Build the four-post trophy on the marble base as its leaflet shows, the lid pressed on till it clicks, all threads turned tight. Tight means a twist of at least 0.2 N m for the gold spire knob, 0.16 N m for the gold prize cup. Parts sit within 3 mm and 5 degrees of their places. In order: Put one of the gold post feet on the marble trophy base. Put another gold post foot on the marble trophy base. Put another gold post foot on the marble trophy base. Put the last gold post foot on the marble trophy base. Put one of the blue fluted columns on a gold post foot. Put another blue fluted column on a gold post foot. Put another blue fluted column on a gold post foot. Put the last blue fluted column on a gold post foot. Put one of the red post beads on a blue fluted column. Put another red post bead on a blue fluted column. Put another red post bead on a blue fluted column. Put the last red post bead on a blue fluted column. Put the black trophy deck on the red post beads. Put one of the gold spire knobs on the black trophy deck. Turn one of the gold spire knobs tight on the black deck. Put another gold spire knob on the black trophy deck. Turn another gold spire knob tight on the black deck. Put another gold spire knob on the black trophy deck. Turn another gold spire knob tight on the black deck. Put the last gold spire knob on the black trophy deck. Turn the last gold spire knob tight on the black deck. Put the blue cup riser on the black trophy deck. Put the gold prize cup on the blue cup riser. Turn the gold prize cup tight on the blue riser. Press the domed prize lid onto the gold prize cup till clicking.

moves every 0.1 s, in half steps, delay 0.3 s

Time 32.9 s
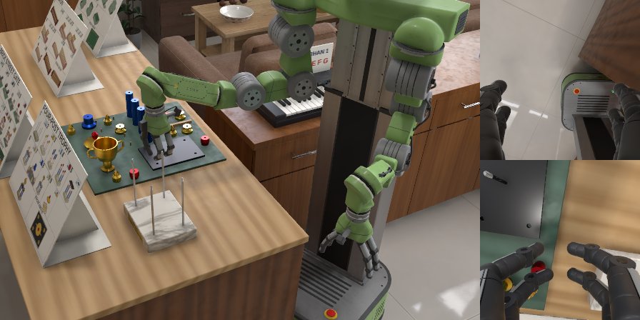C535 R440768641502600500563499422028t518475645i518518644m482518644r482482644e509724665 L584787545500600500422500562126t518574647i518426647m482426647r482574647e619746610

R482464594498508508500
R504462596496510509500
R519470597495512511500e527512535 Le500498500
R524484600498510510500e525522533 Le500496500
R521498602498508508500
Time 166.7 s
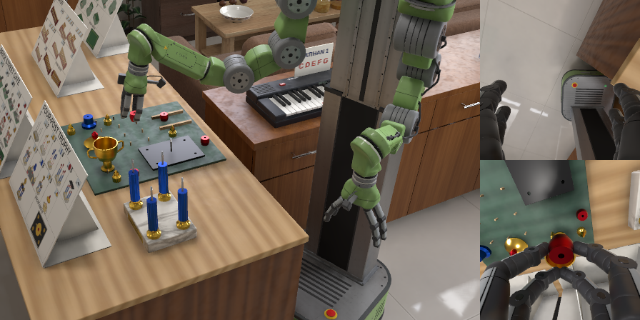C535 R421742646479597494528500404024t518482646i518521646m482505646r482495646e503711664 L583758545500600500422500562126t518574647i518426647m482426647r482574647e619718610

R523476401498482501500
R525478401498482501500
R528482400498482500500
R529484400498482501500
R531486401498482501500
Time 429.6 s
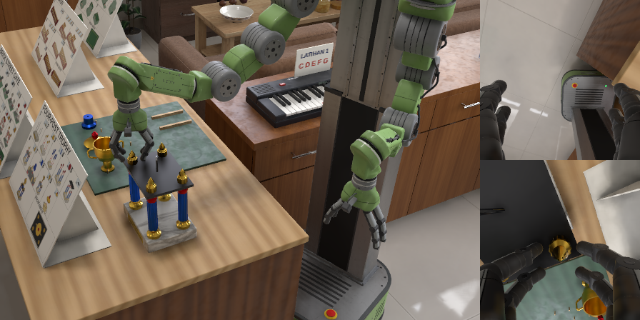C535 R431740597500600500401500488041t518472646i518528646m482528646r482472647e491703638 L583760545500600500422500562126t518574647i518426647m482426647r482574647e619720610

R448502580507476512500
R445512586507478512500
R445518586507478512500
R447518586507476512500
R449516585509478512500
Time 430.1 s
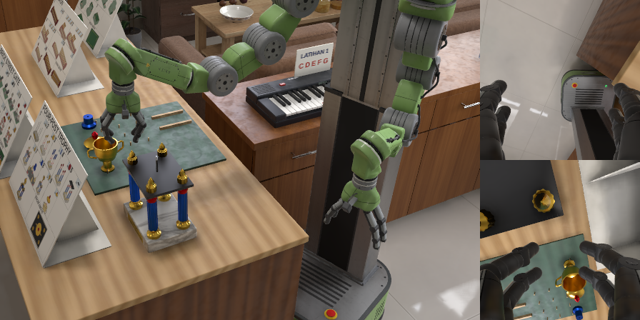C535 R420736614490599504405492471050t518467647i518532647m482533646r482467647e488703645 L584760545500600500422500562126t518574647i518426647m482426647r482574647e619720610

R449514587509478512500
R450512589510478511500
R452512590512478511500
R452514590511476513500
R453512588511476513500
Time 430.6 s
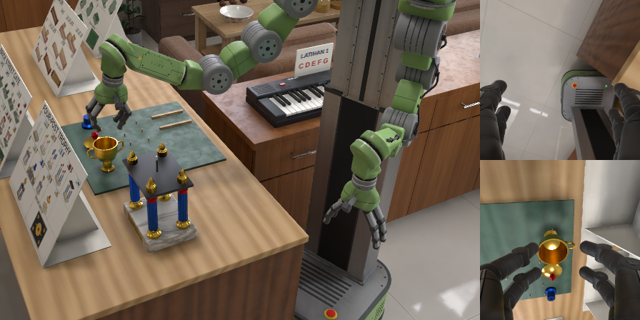C535 R404741637479597508415486450050t518467647i518533647m482533646r482467647e486707656 L583760545500600500422500562126t518574647i518426647m482426647r482574647e619720610

R456510590514478511500
R458510591514478511500
R460510591514476511500
R460510593514476511500
R462510594516478512500
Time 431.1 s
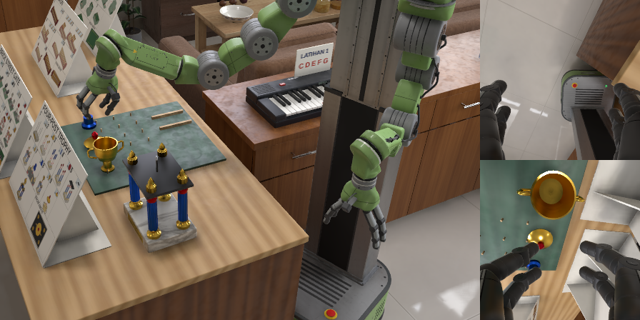C535 R390745663467593513430485431050t518467647i518533647m482533646r482467647e484708666 L583760545500600500422500562126t518574647i518426647m482426647r482574647e619720610

R464510594516478512500
R464510594516478512500
R464510594516480510500
R466512595518480510500
R467508591518480510500e491480537 Le500502500
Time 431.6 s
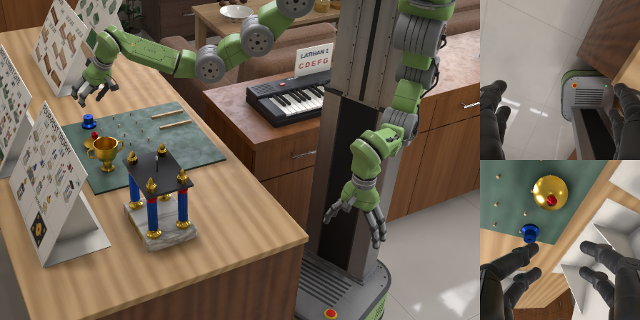C535 R378748689455588517448490415050t518467647i518533647m482533646r482467647e483708676 L583760546500600500422500562126t518574647i518426647m482426647r482574647e619720610

R474508574515484508500
R483504554511488507500
R494502527
hold
hold
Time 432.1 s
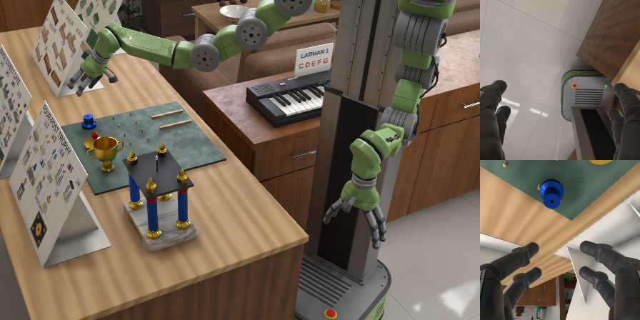C535 R370751710446582521463500407050t518467647i518533647m482533646r482467647e480703685 L583760546500600500422500562126t518574647i518426647m482426647r482574647e619720610

R504498499
hold
hold
R502502500e498506500 L502504500e499504498
R502514500e498518500 L502516500e499516498
R502530499e500528500 L502532500e500530500
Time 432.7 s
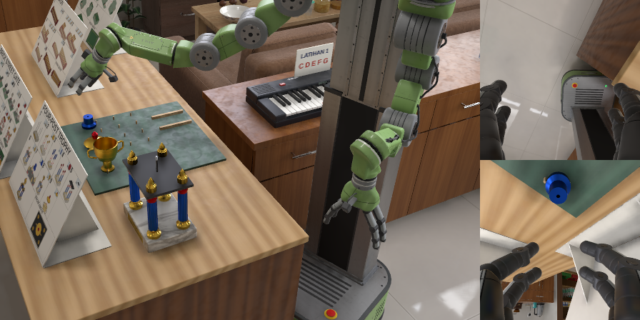C535 R369751711446581521463500407050t518467647i518533647m482533646r482467647e480703685 L583760545500600500422500562126t518574647i518426647m482426647r482574647e619720610

R502540499e500530500 L504542501e501536502
R504536501e500530500 L502538500e500534500
R504528501e500530500 L502532500e499532498
R502526500e500528500 L504528501e500530500
R502526500e500528500 L504526499e500528500
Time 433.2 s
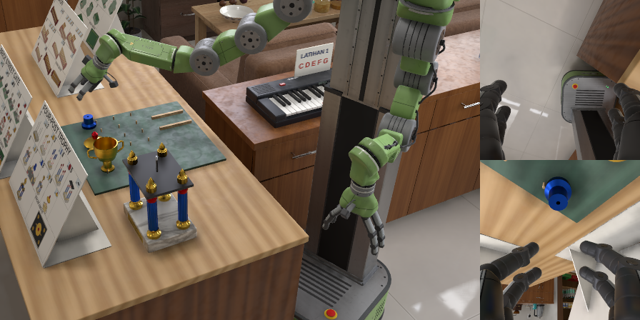C535 R369759711446581521463500407050t518467647i518533647m482533646r482467647e480710685 L583768546500600500422500562126t518574647i518426647m482426647r482574647e619728610

R502524500e500528500 L502528499e500528500
R504524501e500528500 L502530500e499530498
R502524500e500526500 L502528500e500528500
R502518500e500526500 L502520500e500524500
Re500520500 Le499516498
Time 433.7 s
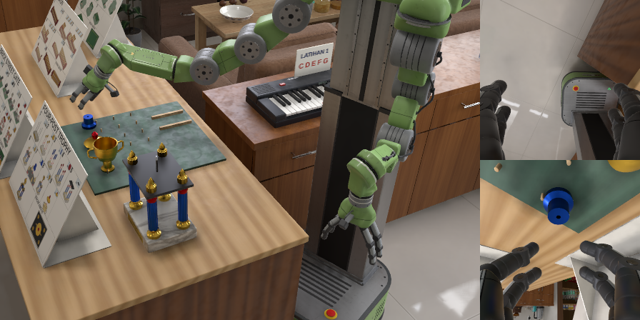C535 R369767711446581521463500407050t518467647i518533647m482533646r482467647e480719685 L583776545500600500422500562126t518574647i518426647m482426647r482574647e619736610

hold
hold
hold
hold
R504518501
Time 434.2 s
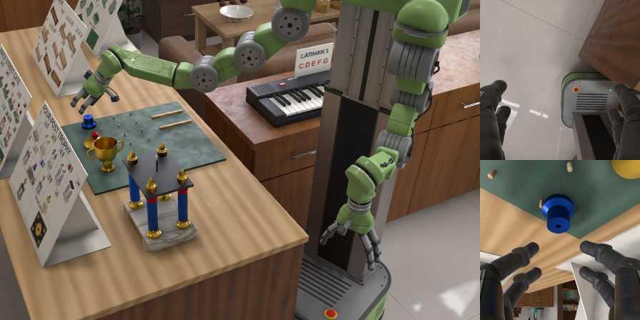C535 R369770711446581521463500407050t518467647i518533647m482533646r482467647e480723685 L583779545500600500422500562126t518574647i518426647m482426647r482574647e619739610

R503536503t500502499i500498500m500498500r500502500
R503540503t500505499i500495499m500495499r500506499
R502536500t500502500i500499500m500498500r500502500
R502528499t500505499i500494499m500494499r500507499
R504520499t500499500i500501500m500501500r500498500
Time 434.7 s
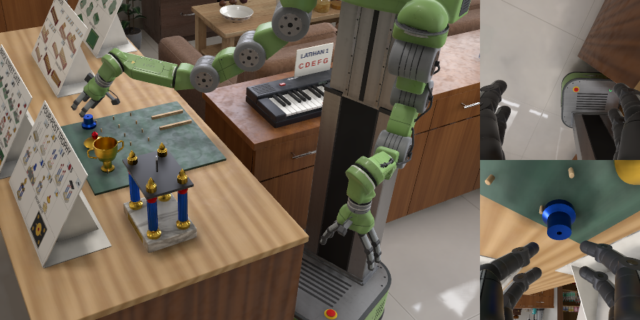C535 R369776712446581521463500407048t518468647i518532647m482532646r482468647e480723686 L583779545500600500422500562126t518574647i518426647m482426647r482574647e619739610

R504508501r500498500
R504502501i500503501m500503501
hold
Rt500502500i500498500m500498500r500502500
Rt500504500i500495500m500495500r500504500
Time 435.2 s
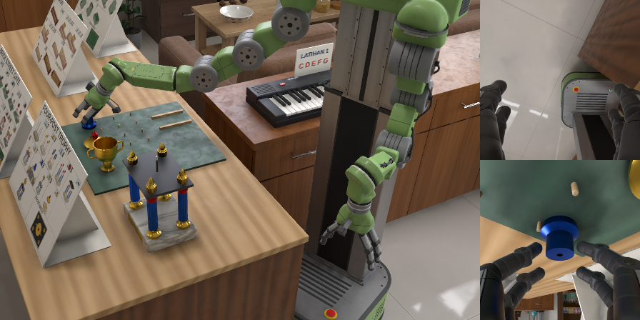C535 R369782712446581521463500407044t518470646i518530646m482530646r482470646e479723686 L583779545500600500422500562126t518574647i518426647m482426647r482574647e619739610

Rt500504500i500495500
R502496500t500504500i500495500m500495500r500504500
Rt500504500i500495500m500495500r500504500
Rt500504500i500495500m500495500r500504500
Rt500504500i500495500m500496500r500504500
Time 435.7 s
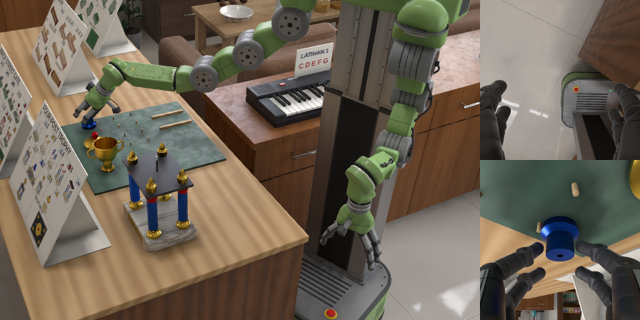C535 R369782712446581521463500407036t518474646i518526647m482526646r482473646e479723686 L583779546500600500422500562126t518574647i518426647m482426647r482574647e619739610

Rt500499500i500499500m500496500r500504500
Rm500496500r500504500
Ri500500499m500496500r500504500
Rm500496500r500504500
Rm500496500r500504500
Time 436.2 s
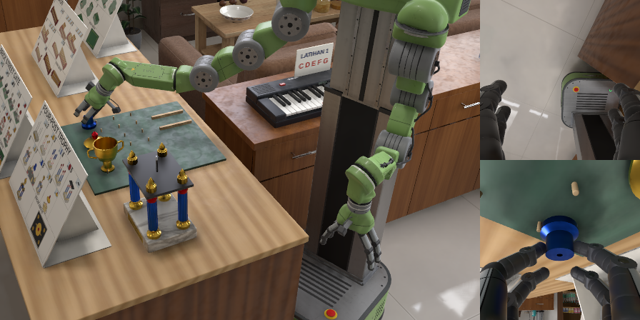C535 R369782712446581521463500407032t518475646i518523647m482520646r482479646e479723686 L583779545500600500422500562126t518574647i518426647m482426647r482574647e619739610

Rm500496500r500504500
Ri500501500m500496500r500504500
Rm500496500r500504500
Rm500496500r500504500
Rm500495500r500504500
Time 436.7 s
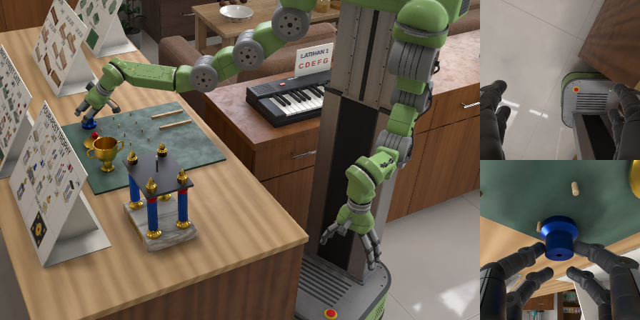C535 R369782712446581521463500407033t518475646i518524646m482514646r482485646e479723686 L583779546500600500422500562126t518574647i518426647m482426647r482574647e619739610

Rm500495500r500504500
Rm500495500r500504500
Rm500495500r500504500
Rm500496500r500504500
Rr500505500
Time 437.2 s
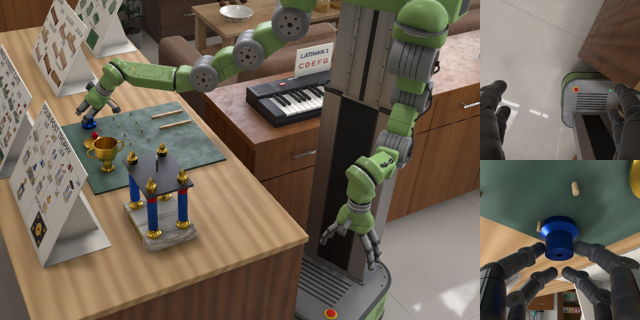C535 R369782712446581521463500407033t518475646i518524646m482508647r482490646e479723686 L583779546500600500422500562126t518574647i518426647m482426647r482574647e619739610

Rt500503499i500495499m500495497r500505498
Rt500509498i500487497m500487494r500512494
Rt500504501i500496501m500498500r500503500
Rt500502500i500496500m500494498r500506498
Rt500507497i500489496m500487493r500514493
Rt500513494i500480492m500479488r500521488
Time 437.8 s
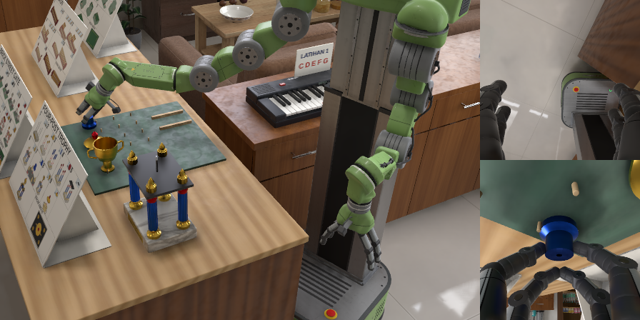C535 R369782712446581521463500407029t518477646i518522646m482505647r482493647e479723686 L583779546500600500422500562126t518574647i518426647m482426647r482574647e619739610

Rt500513495i500481493r500520489
Rt500513496m500479489r500521489
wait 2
R502494500i500481493 L502494500
R502480500e500484500 L502482500e500482500
R502464500e500466500 L504468501e500466500
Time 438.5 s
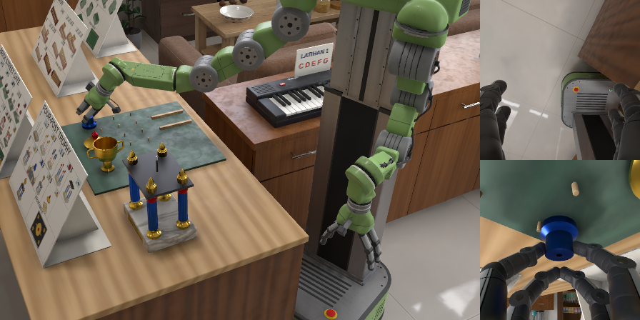C535 R369782712446581521463500407027t518478646i518521646m482505646r482494646e479723686 L583779546500600500422500562126t518574647i518426647m482426647r482574647e619739610

R504450501e500454500 L504454499e500454500
R504444499e500452500 L504446499e499450498
R504442499e500452500 L502444500e499448498
R502448500e500452500 L502450500e499452498
R502458500e498454500 L502460500e500458500
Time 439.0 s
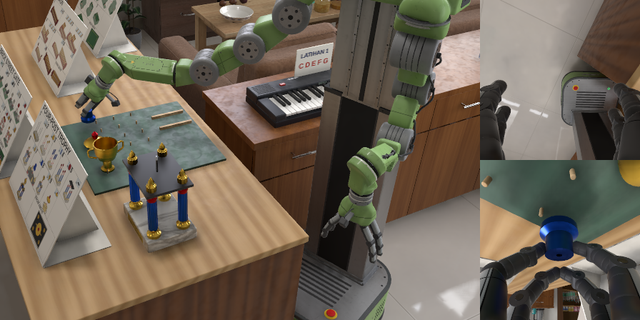C535 R369772712446581521463500407027t518478646i518521646m482505646r482494646e480714686 L584769545500600500422500562126t518574647i518426647m482426647r482574647e619730610

R502470500e498458500 L502474500e500468500
Re498476500
hold
L502498500
hold
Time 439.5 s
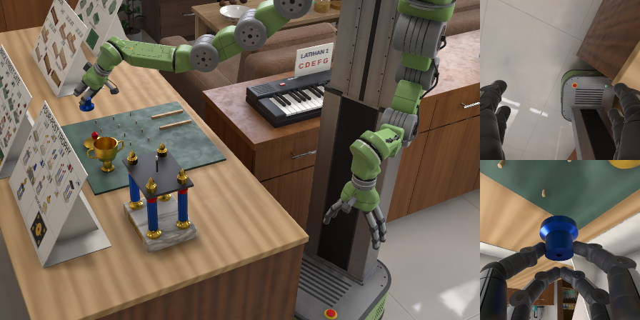C535 R369763712446581521463500407027t518478646i518521646m482505646r482494646e479704686 L583760546500600500422500562126t518574647i518426647m482426647r482574647e619720610

hold
R508484473500496500500
R515474446500492500500
R520466423500490498500
R521460408500488498500
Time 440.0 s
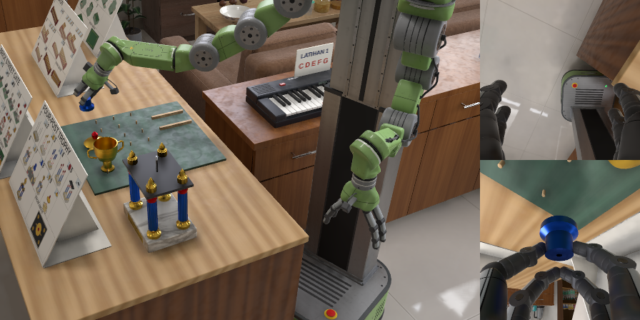C535 R370762709445581521464500407027t518478646i518521646m482505646r482494646e480705685 L583760546500600500422500562126t518574647i518426647m482426647r482574647e619720610

R523458403499486498500
R525460403499486496500
R524458405499486496500
R526458405499486498500
R529460404499488498500
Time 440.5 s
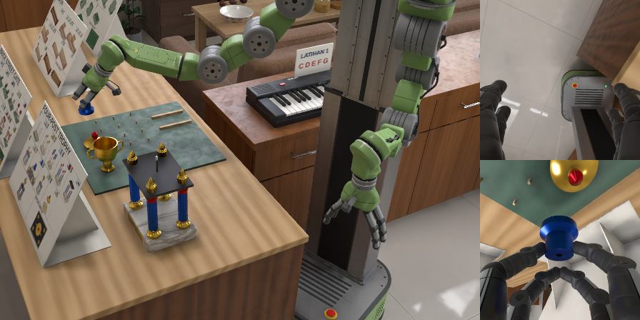C535 R375752685445582515475501403027t518478646i518521646m482505646r482494646e486711675 L583760545500600500422500562126t518574647i518426647m482426647r482574647e619720610

R533462403499486498500
R535460403499486498500
R536460406500486498500
R540462409500486498500
R544464410499486498500
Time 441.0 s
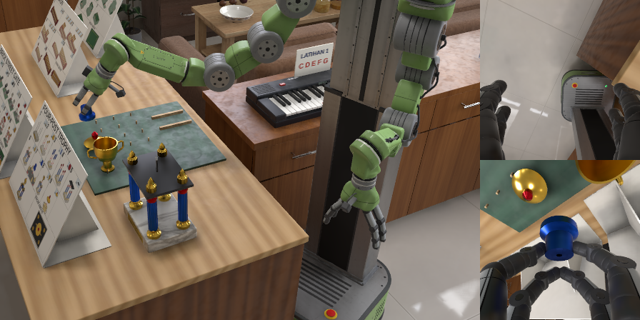C535 R383742659445583507488500401027t518478646i518521646m482505646r482494646e490712666 L583760545500600500422500562126t518574647i518426647m482426647r482574647e619720610

R548464410498484500500
R551464411498484500500
R557466415498486500500
R561468416500484500500
R562468418500484500500
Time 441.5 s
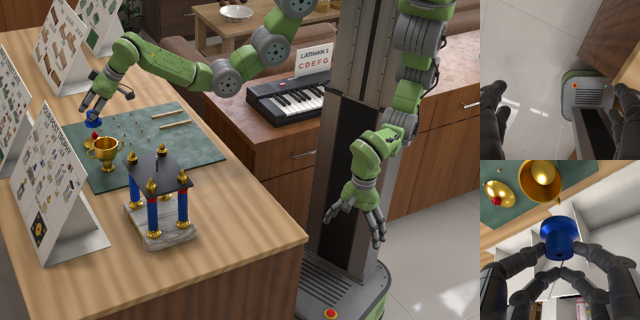C535 R395732634445583499502500400027t518478646i518521646m482505646r482494646e495713658 L583760546500600500422500562126t518574647i518426647m482426647r482574647e619720610

R564470420500484500500
R569472424498484500500
R573472427498484500500
R576474429500484500500
R578474432500484502500
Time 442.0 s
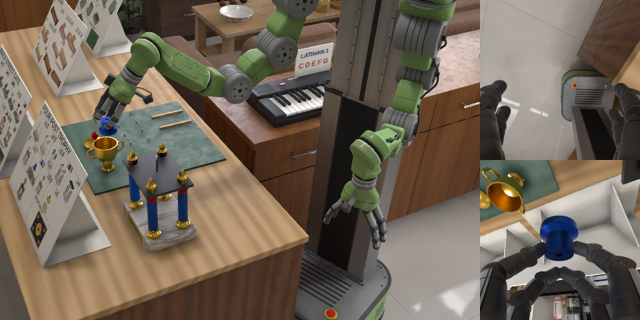C535 R412724611445583491516500401027t518478646i518521646m482505646r482494646e502713651 L583760545500600500422500562126t518574647i518426647m482426647r482574647e619720610

R581476435500484502500
R582478437500484502500
R584482439500484502500
R581490443500484502500
R561506457498488501500
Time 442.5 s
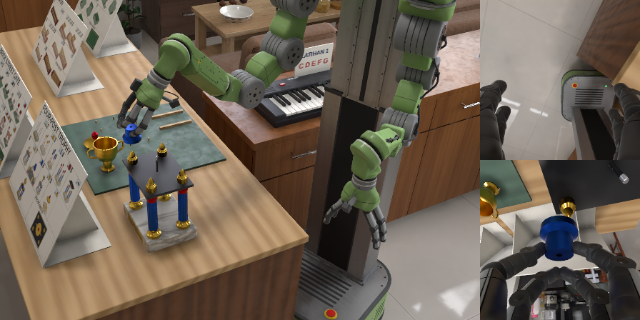C535 R433717592445582482531500405027t518478646i518521646m482505646r482494646e511714645 L584760545500600500422500562126t518574647i518426647m482426647r482574647e619720610

R537522474498492500500
R517518490
hold
hold
R501498502
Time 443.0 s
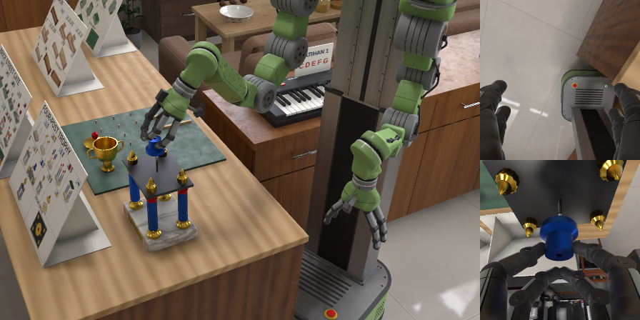C535 R447719582446581476540500408027t518478646i518521646m482505646r482494646e518716644 L584760545500600500422500562126t518574647i518426647m482426647r482574647e619720610

hold
R504500501
R504502501502500500500
R501504502
R501504502
R501508502
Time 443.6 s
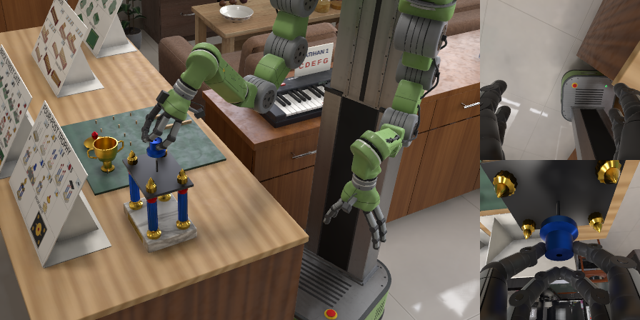C535 R448720582447581476540500408027t518478646i518521646m482505646r482494646e519717644 L584760545500600500422500562126t518574647i518426647m482426647r482574647e619720610

R501510502
R501508502
R501508502
R501508502
R501508502
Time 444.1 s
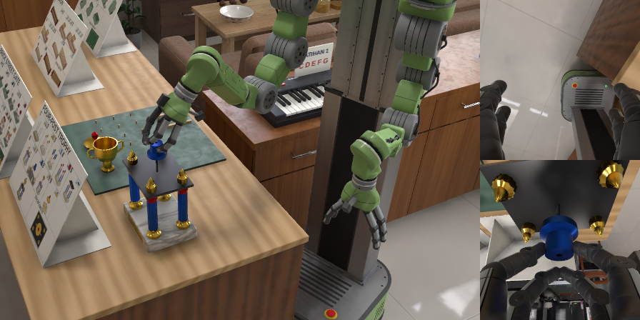C535 R448722582447581477540500408027t518478646i518521646m482505646r482494646e519718644 L584760545500600500422500562126t518574647i518426647m482426647r482574647e619720610

hold
R501502502
hold
hold
hold
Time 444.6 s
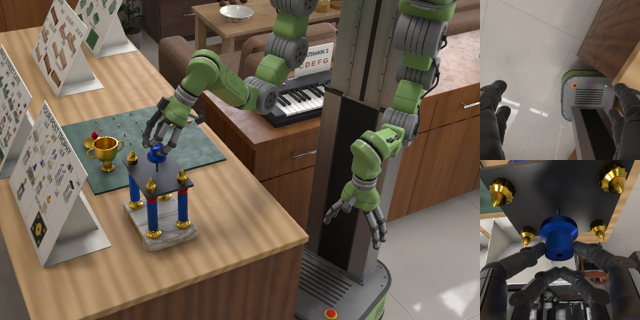C535 R448724582447581477540500408027t518478646i518521646m482505646r482494646e520718645 L584760545500600500422500562126t518574647i518426647m482426647r482574647e619720610

hold
R500498502
hold
hold
hold
R502520500
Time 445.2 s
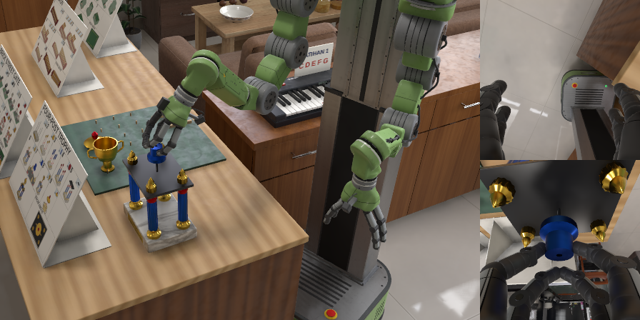C535 R447724582447581477540500408027t518478646i518521646m482505646r482494646e520718645 L584760545500600500422500562126t518574647i518426647m482426647r482574647e619720610

R502540500
R501542502
R501534502
R501526502
R502518500t500510497i500486495m500484492r500516492
R501510502t500503499i500495499m500494498r500506498
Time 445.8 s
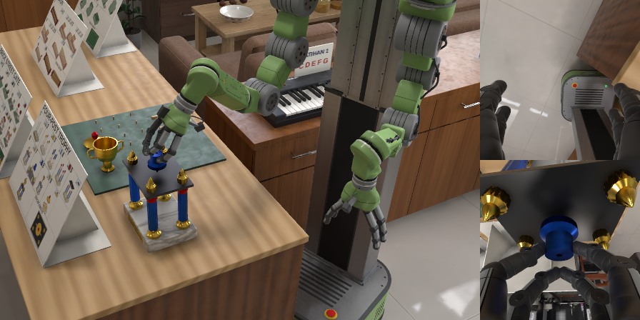C535 R447732582447581477540500408027t518478646i518521646m482505646r482494646e522722648 L584760545500600500422500562126t518574647i518426647m482426647r482574647e619720610

Rt500499500i500501500m500501500r500499500
Rt500499500i500501500m500501500r500499500
Rt500498500i500502500m500502500r500498500
Rt500498500i500502500
Rt500494500i500505500m500507500r500493500
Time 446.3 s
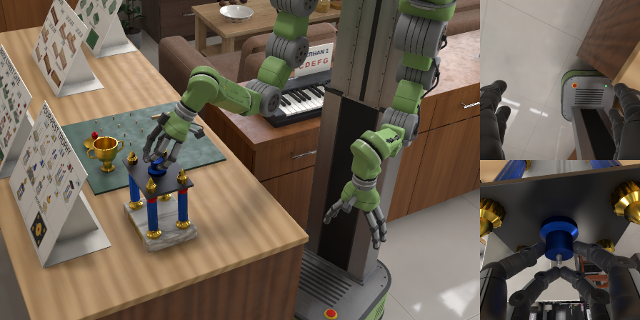C535 R448736582447581477540500408032t518476646i518523646m482507647r482492647e523723649 L584760545500600500422500562126t518574647i518426647m482426647r482574647e619720610

Rt500489500i500511500m500518499r500482499
Rt500486500i500514500m500526499r500475499
Rt500491500i500510500m500522500r500479500
Rt500497500i500504500
Rt500502500i500499500
Rt500503500
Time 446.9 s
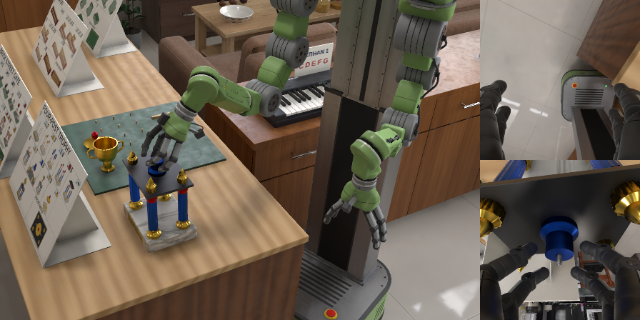C535 R448736582447581477540500408059t518462646i518536646m482529647r482470646e523723649 L584760545500600500422500562126t518574647i518426647m482426647r482574647e619720610

Rt500503500
hold
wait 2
R502470500t500494500i500506500m500506500r500494500
R499440504t500489500i500511500m500512500r500488500
R485424519505496495500t500484500i500516500m500516500r500484500
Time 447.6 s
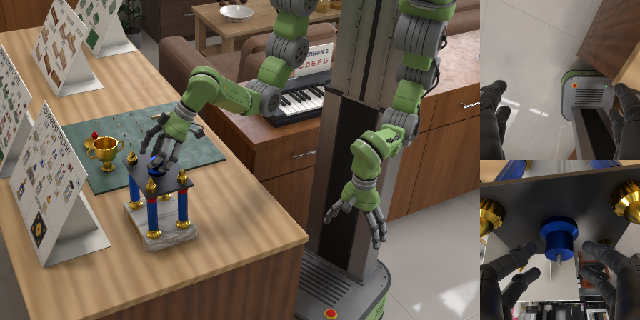C535 R448736582447581477540500408055t518465646i518535647m482535647r482465647e523723649 L584760545500600500422500562126t518574647i518426647m482426647r482574647e619720610

R469426538511492490500
R449456558513488487500
R435492575516486483500
R431512583517486481500
R433516583517486481500r500499500
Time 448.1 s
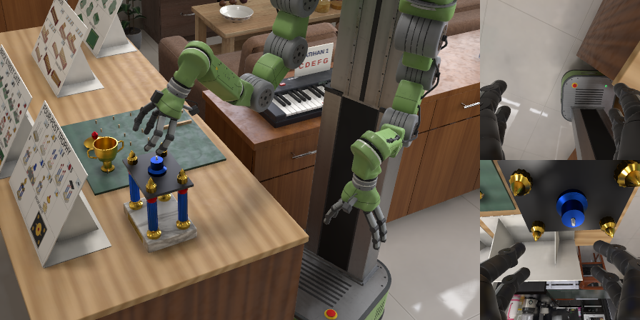C535 R441720589453586479545503411087t518448646i518551647m482551647r482449647e513714645 L584760545500600500422500562126t518574647i518426647m482426647r482574647e619720610

R437520584514484483500m500501500
R440522582514484483500
R442526583514484483500
R442528583514484483500
R444532581512484482500
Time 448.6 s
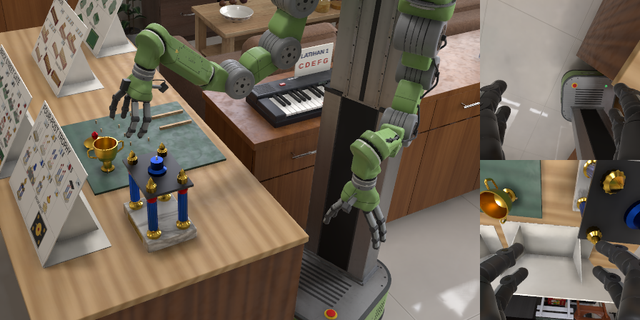C535 R423725612472595487559507420088t518448646i518552647m482552647r482448647e499706651 L583760545500600500422500562126t518574647i518426647m482426647r482574647e619720610

R446538580512484482500
R448542580512486482500
R451548577510486484500
R460562565507488487500
R470574550506490491500
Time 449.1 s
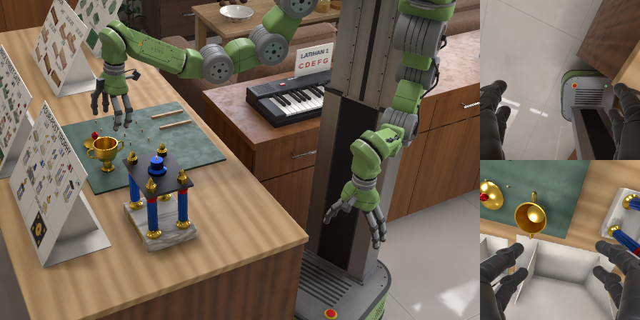C535 R408736634491600496572503430088t518448646i518552647m482552647r482448647e484697658 L583760545500600500422500562126t518574647i518426647m482426647r482574647e619720610

R483568529505494497500
R495554511502498500500
R502530500
hold
hold
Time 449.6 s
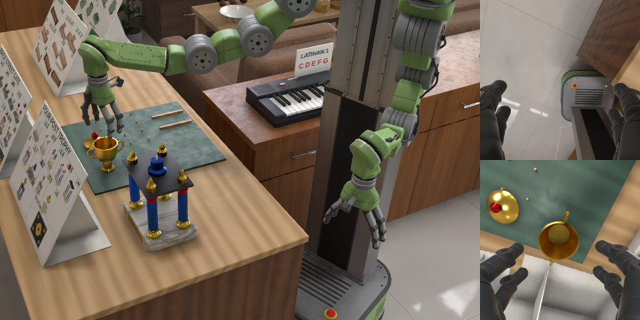C535 R400754646501600500577499436088t518448646i518552647m482552647r482448647e476694661 L583760546500600500422500562126t518574647i518426647m482426647r482574647e619720610

hold
hold
hold
hold
R504498499
hold
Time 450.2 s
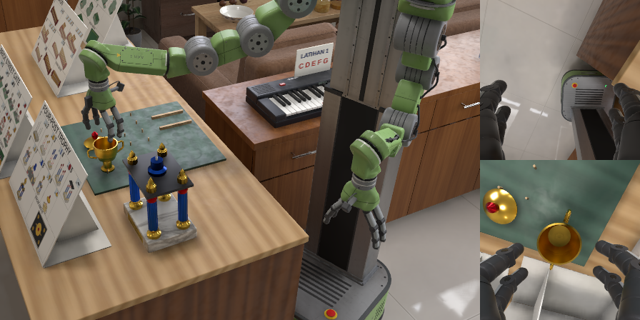C535 R400755646500600500577500436088t518448646i518552647m482552647r482448647e476695661 L583760546500600500422500562126t518574647i518426647m482426647r482574647e619720610

hold
hold
R503522503
R503546505t500502500i500498500m500498500r500502500
R503552505t500505500i500494500m500495500r500505500
R501546502t500502500i500498500m500499500r500502500
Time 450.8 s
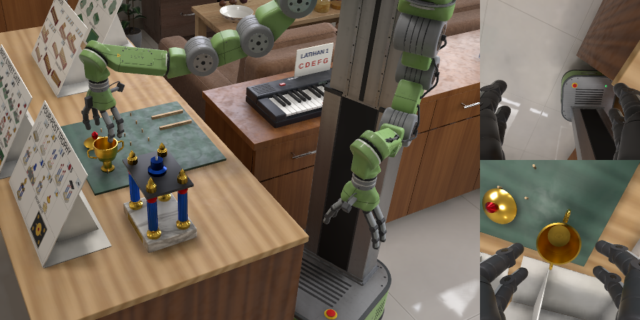C535 R400757646500600500577500436088t518448646i518552647m482552647r482448647e476696661 L583760546500600500422500562126t518574647i518426647m482426647r482574647e619720610

R504540501t500504500i500494500m500495500r500506500
R504526501t500499500i500502500m500501500r500499500
R504512501
hold
hold
